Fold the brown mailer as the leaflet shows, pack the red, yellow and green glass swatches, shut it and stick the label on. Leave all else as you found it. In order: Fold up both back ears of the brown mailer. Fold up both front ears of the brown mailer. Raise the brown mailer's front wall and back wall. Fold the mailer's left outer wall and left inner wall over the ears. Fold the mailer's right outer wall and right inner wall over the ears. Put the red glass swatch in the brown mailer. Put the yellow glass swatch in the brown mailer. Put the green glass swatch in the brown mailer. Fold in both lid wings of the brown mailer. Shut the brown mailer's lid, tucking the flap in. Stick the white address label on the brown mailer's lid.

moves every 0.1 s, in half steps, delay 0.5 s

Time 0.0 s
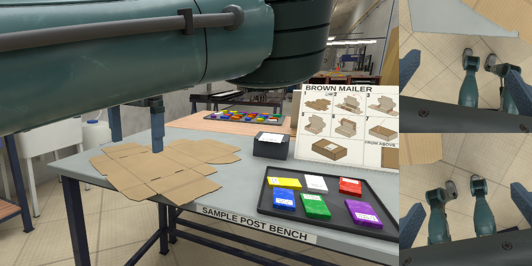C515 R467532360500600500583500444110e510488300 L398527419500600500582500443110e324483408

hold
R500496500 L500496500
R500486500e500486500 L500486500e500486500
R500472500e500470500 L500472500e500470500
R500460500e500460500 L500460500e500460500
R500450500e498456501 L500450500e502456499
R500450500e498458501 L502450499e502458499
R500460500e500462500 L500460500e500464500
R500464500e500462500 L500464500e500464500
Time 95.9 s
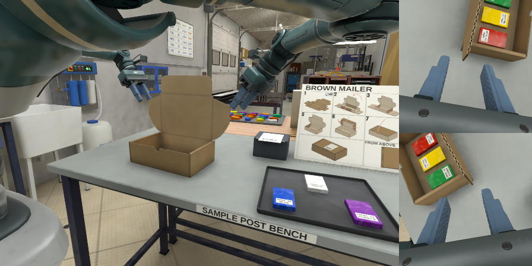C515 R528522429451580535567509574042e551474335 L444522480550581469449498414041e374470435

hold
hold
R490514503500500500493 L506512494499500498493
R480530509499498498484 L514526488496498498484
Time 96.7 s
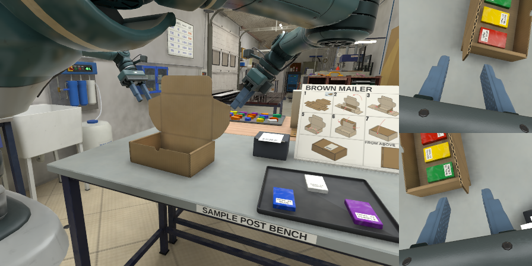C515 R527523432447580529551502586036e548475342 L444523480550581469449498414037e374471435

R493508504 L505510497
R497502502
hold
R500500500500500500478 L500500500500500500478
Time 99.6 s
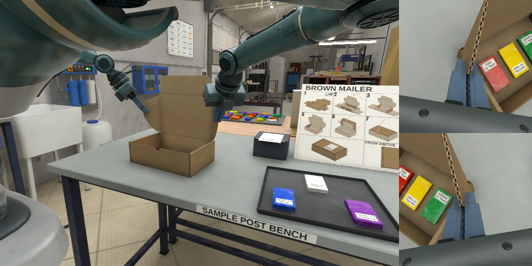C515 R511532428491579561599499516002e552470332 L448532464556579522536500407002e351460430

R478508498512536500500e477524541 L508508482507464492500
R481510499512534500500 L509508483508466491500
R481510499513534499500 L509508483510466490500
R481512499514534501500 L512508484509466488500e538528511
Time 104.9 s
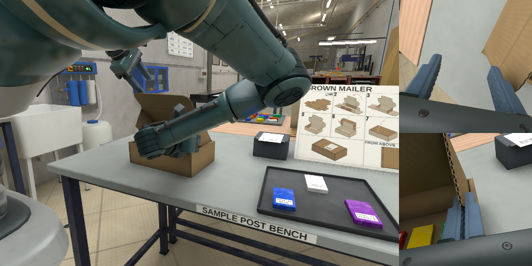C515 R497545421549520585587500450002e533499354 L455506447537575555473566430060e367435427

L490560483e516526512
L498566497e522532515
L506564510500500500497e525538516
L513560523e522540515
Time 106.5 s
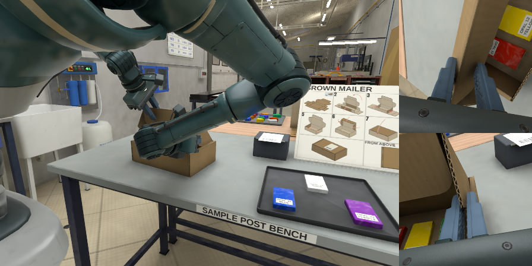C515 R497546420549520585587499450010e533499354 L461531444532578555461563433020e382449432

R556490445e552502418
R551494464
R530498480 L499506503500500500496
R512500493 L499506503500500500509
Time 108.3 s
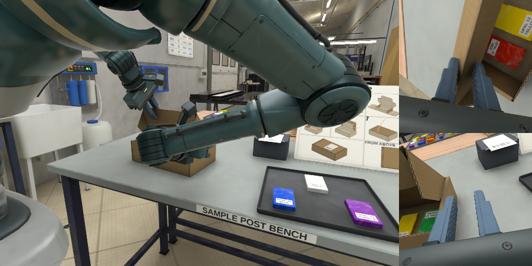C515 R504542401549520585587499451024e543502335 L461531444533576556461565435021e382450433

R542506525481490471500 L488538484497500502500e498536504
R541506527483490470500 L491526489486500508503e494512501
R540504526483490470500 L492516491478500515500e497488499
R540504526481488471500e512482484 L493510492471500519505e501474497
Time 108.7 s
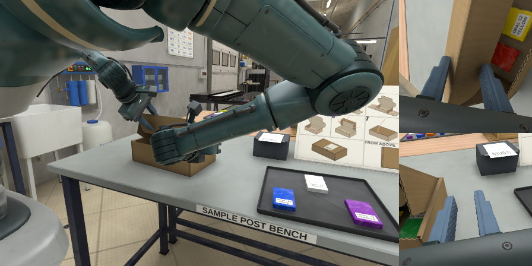C515 R511543406547520586588478457024e547496334 L458539440537571560463571440039e382459434

R542504525481488471500e510486481 L493508492468498521500
R542506525483490470500e508488486 L494512490467498519508
R540506526483490470500 L493516488467500519500
R540506526483490470500e507488492 L490520487468500521500
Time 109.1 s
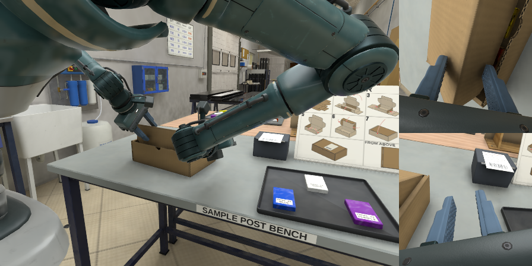C515 R520544411545522587583454468027e549489333 L456545436534577554459563435046e381462435

R542504525483490470500e506492487 L491524489468500521500
R541504523483490470500e505496488 L494526490470500520500
R540504526483488470500 L495526491474500515500
R540506526481488471503 L496524493479500512503
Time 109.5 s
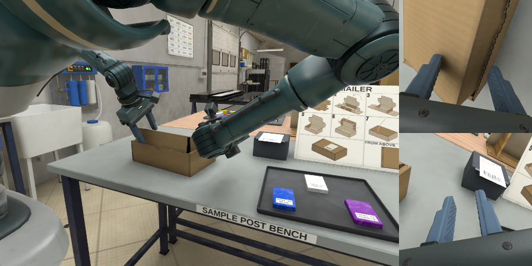C515 R529545417543524587572433483027e551486331 L455547434521592534452540422060e382457434

R540506526481490471500e500492504 L498518497486500508500
R540504526484490472500e500500500 L499512498494500506500
R541506523484490472500 L500510500498500504500
R542508525483490470500
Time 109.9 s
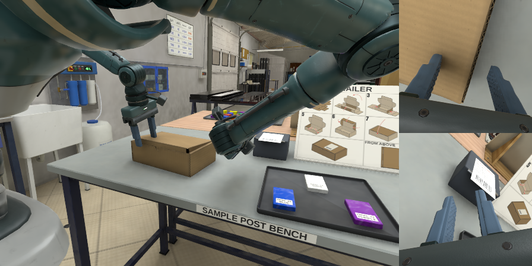C515 R538546422541526587556417498027e552485329 L454552432508599513448515416060e385460434

R541506527483490470500
R540504526484490472500e498498505
R530504517486492480500e499500503
R520504511490496487500e499498503
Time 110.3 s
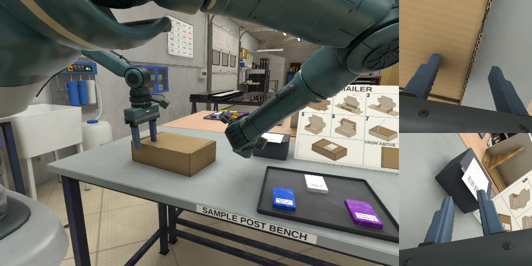C515 R547547427541528587536408513030e552483330 L454554432504600507447508415062e387461434

R508502507496498493500e499498503
R504502502
hold
hold
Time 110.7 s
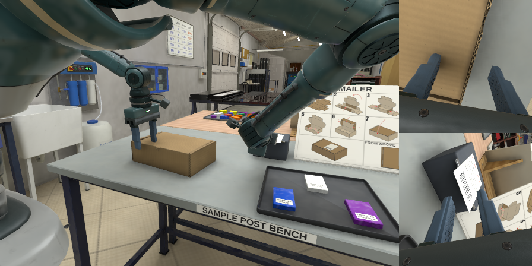C515 R555548432540531586516405526030e551482332 L454554432504600507447508415062e387461434

hold
hold
R501502502
R499504503
hold
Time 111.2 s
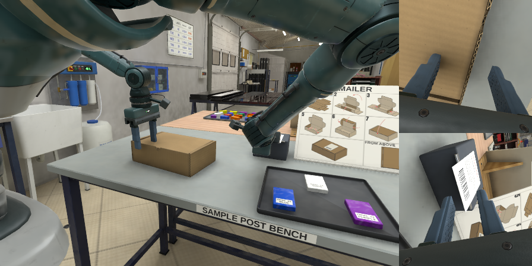C515 R556548433540531586513405528030e551482332 L454554432504600507447508415062e387461434

R501502502
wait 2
R505504509
R511510519500500500496
R518516531
R523520540498500501490
R518512536
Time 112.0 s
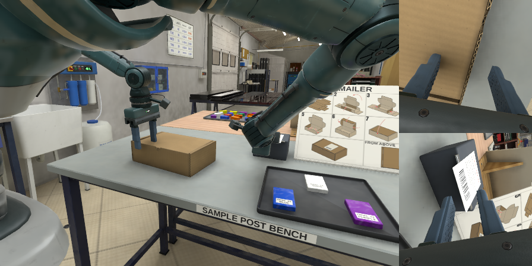C515 R556548433540531586513405528030e551482332 L454554432504600507447508415062e387461434

R512504525
R508500514
hold
hold
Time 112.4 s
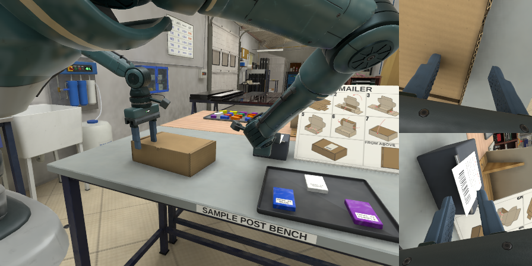C515 R559550438540531586513405528030e549485337 L454554432504600507447508415062e387461434

R500500500500500500480
hold
R501502502
hold
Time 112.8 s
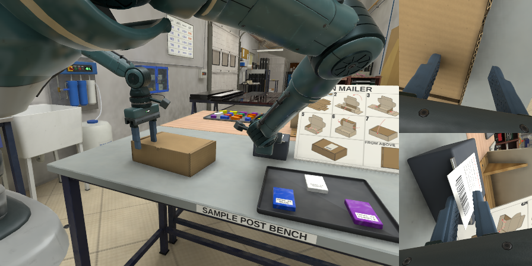C515 R562551443540531586513405528020e548486339 L454554432504600507447508415062e387461434

hold
hold
R500500500 L500502500
R499492498 L500494500
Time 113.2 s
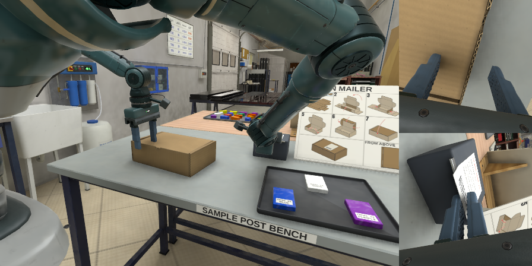C515 R561551443540531586513405528000e548485339 L454554432504600507447508415062e387461434

R496472493e509474492 L500486500
R494452485e514462485 L500482500
R489438481e517456474 L498488501
R481438479e516460472 L502496503500500500492
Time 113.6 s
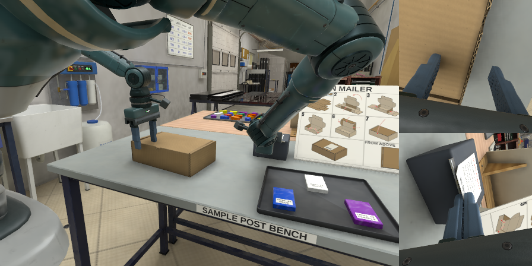C515 R561551443540531586513405528000e548485339 L454554432504600507447508415063e387461434

R458452483e510466485 L509498511
R435470486500502500500 L513496518498500501489e511502499
R413484489500504500500 L517492525
R402492494502504499500 L520492528500500500491
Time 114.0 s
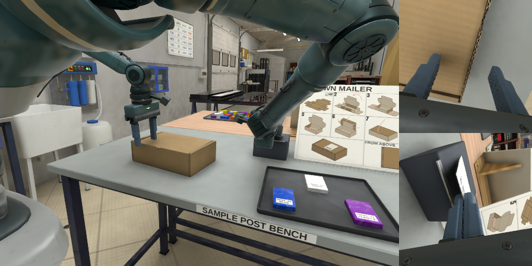C515 R560542440540531586513405528000e551478335 L454551432504600506447507415063e386460434

R397500492500504500500 L522496527498500501500
R397498492500504500500 L521494529498500501492
R395496493500504500500e466512558 L521492529
R397498492500504500500 L521492529500500500491
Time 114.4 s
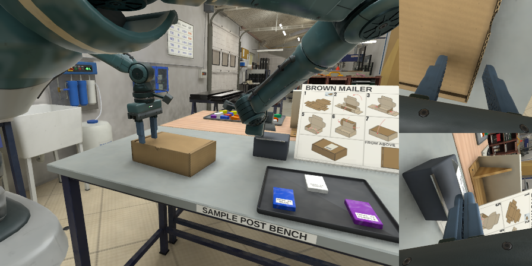C515 R547534436542531585514405528000e551473335 L456550436503600505447506415046e388460434

R397498492500504500500 L521494529
R399498493500506500500 L521494529498500501491
R398498494e440524564 L521492529
R397498492500504500500 L521494529498498501494
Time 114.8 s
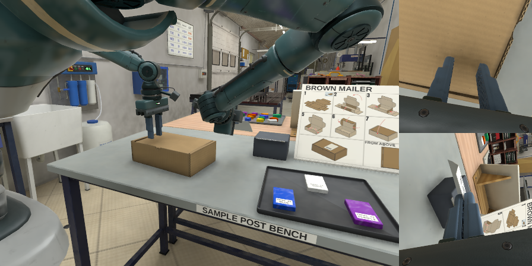C515 R524533435544531584515405528000e546476346 L461548442503600504447505415030e391462434

R397496492500504500500 L521494529
R402500494500504500500 L520492528500500500495e526500492
R423512493500504500500 L516494521
R445528492 L511496515500500500500
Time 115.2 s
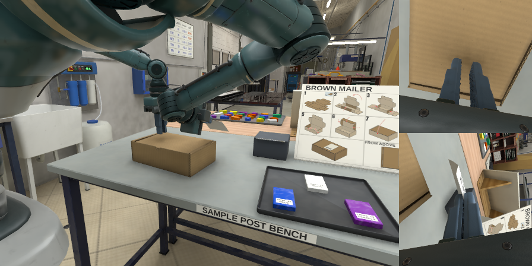C515 R501533433547531583515405527000e535481359 L466547448502600503447504415012e396464433

R471542493 L507498508
R490550494500500500500 L502500503
R496546493e486522499
R495536491 L502502499
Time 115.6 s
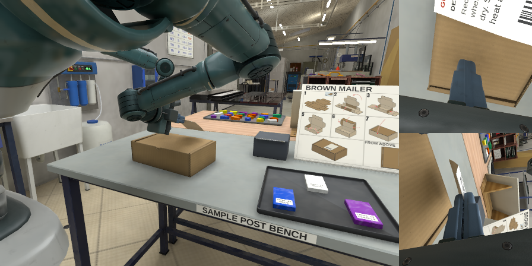C515 R481533432550531581516405526000e520488369 L470545454502600502447503415000e401465431

R493524492 L509502495
R497514495 L516502491
R501508497 L519502489
R501508497 L520504486
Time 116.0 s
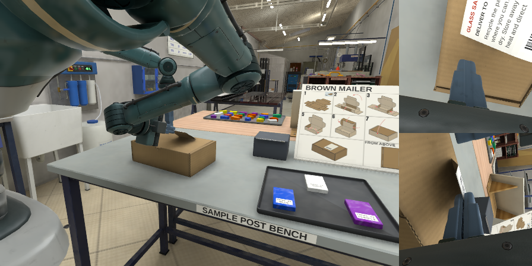C515 R477543430550531581516405526000e515495370 L471545455501600502447503415000e402466431

R499506498 L522504485
R497506499 L523502487
R499506498 L523502487
R499506498 L522504485
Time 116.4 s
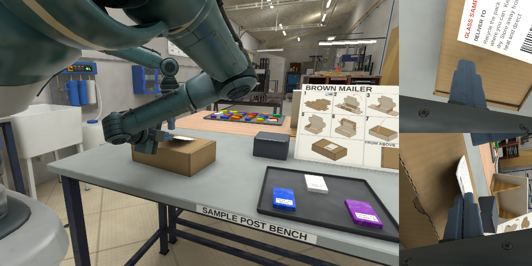C515 R476547429550531581516405526000e514497370 L473546453501600502447503415000e405467430

R500506500 L522504485
R500506500 L523504487
R499506498 L521504488
R499506498 L521504488
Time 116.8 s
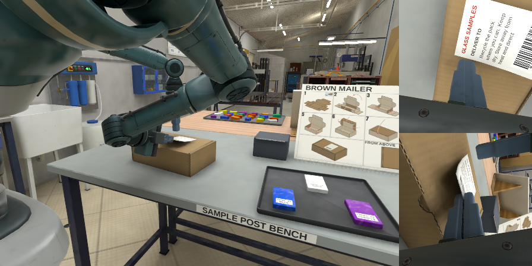C515 R476548429550531581516405526000e513498369 L478546450501600502447503415000e409468428

R499504498 L517502490
R499502498 L512502493
hold
hold
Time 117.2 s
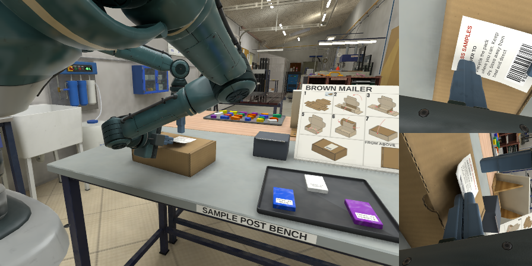C515 R476549429550531581516405526000e513499369 L483547447501600502447503415000e413469426

hold
hold
L499518498
L499534498e507516496
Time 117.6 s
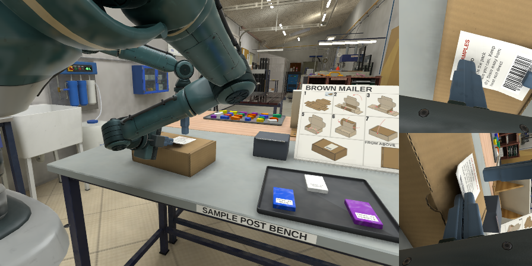C515 R476550429550531581516405526000e513499369 L486548446501600502447503415000e416470425

L500534500e509518495
L501522502e507512496
hold
L500518500
hold
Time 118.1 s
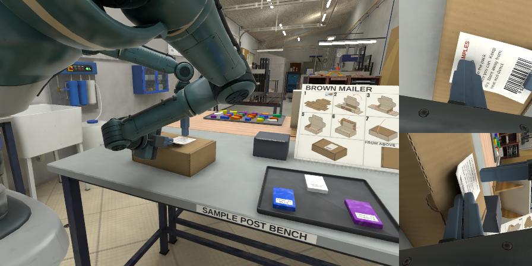C515 R476550428550531581516405526000e513499369 L485551445501600502447502415000e416472425

hold
R500498500501500502510
R500496500501500502516
R496492493
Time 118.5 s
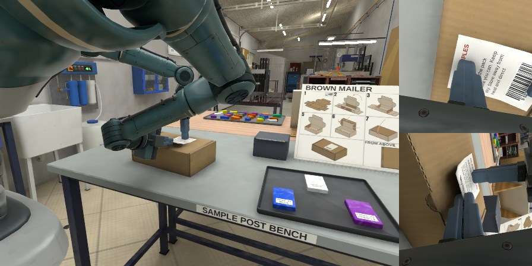C515 R476550429550531581516405526000e513499369 L485552445501600502448503415000e417473424

R494490485498500501506 L500516500
R496488468498498501500e508492498 L500508500
R504486454501494502503e521488493 L499498498
R527482443505486504500e554476478 L489494481
R551476439506478506504e589474450 L479492463
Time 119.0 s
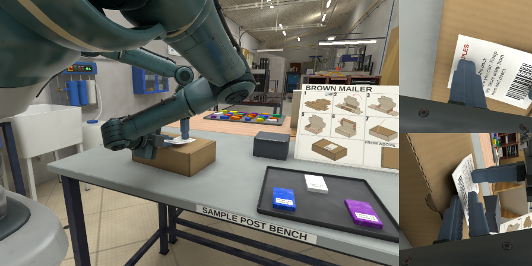C515 R475549428550530581516405526016e513499369 L485552445502600502448503415000e417473424

R563474437504476507500e609482417 L476500461
R566476437504476507503e613492387 L479512466
R565476440506478506500e606492366 L487518482
R560476443505478504500e589486353 L496516493
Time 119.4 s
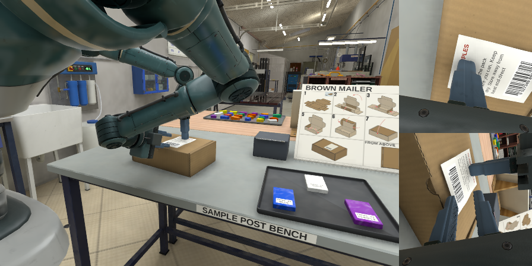C515 R475546420546531583516405527022e519496367 L485552445501600502447502415000e415471425

R546482455504484502500e561488373 L497510495
R530488472502490503500e535490409 L496502493
R516494488501494502500 L487496477
L478492464
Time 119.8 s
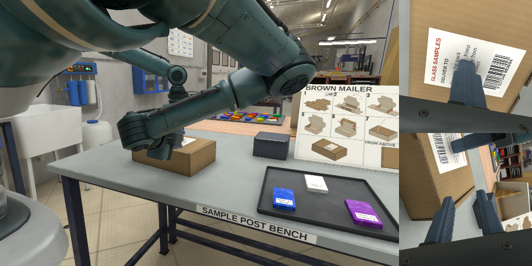C515 R489541406529531591517405527029e543493344 L480552438502600503448503415000e411468428

R500500500 L478498464
L480512470
L490518483
L497516495
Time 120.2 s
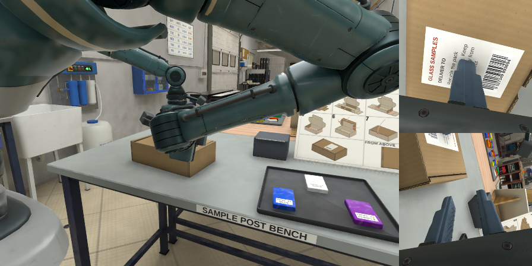C515 R497537397518530594517405527029e552490323 L480552436501600502448503415000e410467428

L497518495
hold
hold
L495490496
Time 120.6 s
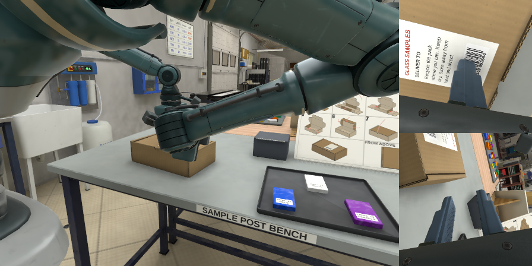C515 R497537397518529594516405527029e552490323 L475553430502600503448503415000e407466429

L493462499497500502514e489470501
L480436514e472456507
L461434524500500500529
L451438530
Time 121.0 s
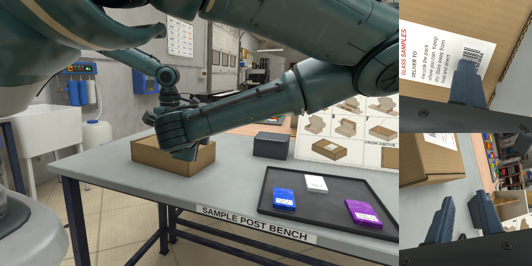C515 R497537397518529594516405527029e552490323 L475553430502600503448504415000e406466429

L449442531500500500527
L449444531
L451446530498500501516
L461458524e461474499
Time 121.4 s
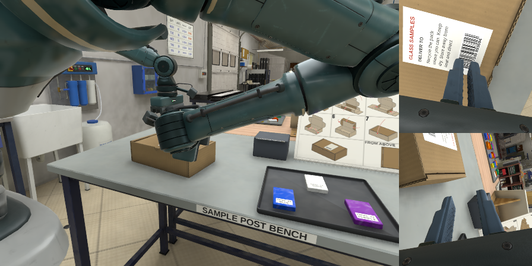C515 R497537397518529594516405526029e552490323 L471542432502600502448503415016e400458431

L475472517
L489488509
hold
L500500500
